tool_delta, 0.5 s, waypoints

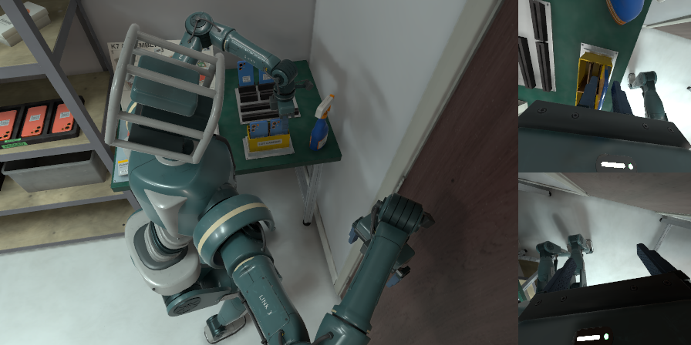R 229 746 290, 0 100 0, 54 0 -84, 110. L 57 867 831, 1 100 0, 15 0 -99, 27. Base. Camera 1739, -2 81 58, 100 3 0

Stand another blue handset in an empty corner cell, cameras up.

L499500479 B500500500
